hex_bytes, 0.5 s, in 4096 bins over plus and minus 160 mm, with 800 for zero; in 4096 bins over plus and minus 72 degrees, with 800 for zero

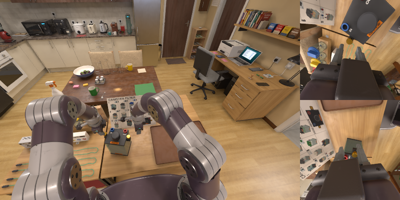R -80 673 415, -7 99 9, 24 11 -97, 40. L -317 665 403, -5 99 17, 24 17 -96, 40. Base. Camera 1687, 0 69 72, 100 0 0

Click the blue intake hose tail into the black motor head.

D647E56298FD83C6149278078256AB8B581D5FD931800800800
